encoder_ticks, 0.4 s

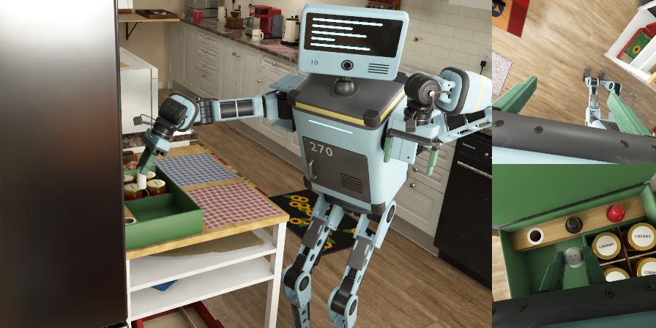R joints 103 44 -61 82 -126 91 -129, 668 -367 170, 46 -18 -87, -37 -93 0, 29. L joints 23 125 26 116 131 -93 36, 350 357 326, 0 0 -100, 0 -100 0, 110. Torso joints 424. Base. Camera 1654 837 848, -72 -57 -39, -64 76 6
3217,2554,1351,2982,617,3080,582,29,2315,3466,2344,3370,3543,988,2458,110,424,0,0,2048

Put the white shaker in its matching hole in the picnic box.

3258,2424,1336,2768,641,2977,386,0,2316,3466,2344,3371,3544,988,2459,110,424,0,0,2048
